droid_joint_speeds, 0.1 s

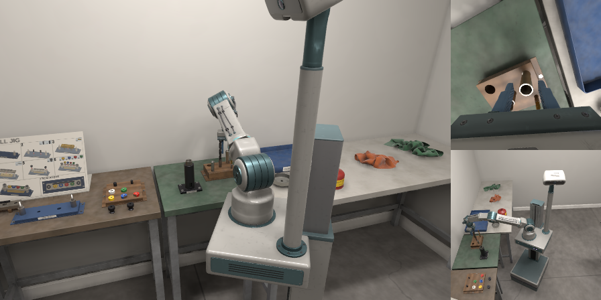R joints 57 64 -32 60 32 63 -8, 270 -638 116, 0 0 -100, -98 -18 0, 44. Torso joints 582. Base. Camera -27 914 801, 18 -90 -39, -98 -20 1

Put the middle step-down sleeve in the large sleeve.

[0.00, 0.01, 0.00, -0.01, 0.00, 0.00, 0.00, 0.96, 0.000, 0.000, 0.000, 0.00]
